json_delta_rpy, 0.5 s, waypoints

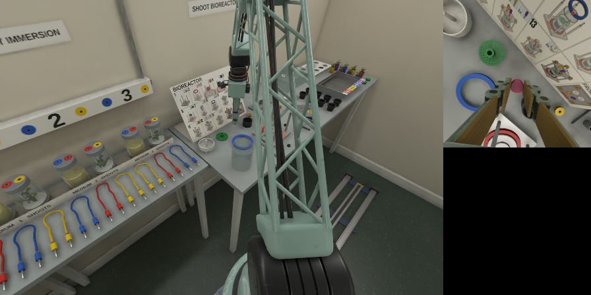R 671 -516 74, 1 -1 -100, 64 -77 1, 29. Base. Camera 42 155 738, 53 -48 -69, -67 -74 0

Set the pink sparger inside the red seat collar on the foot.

{"arm": {"position": {"x": -75.4, "y": -53.8, "z": 127.6}, "rotation": {"roll": 0.4, "pitch": 0.4, "yaw": 0.0}, "grip": 0.14}, "base": {"forward": 0.0, "left": 0.1, "turn_left": 0.0}}
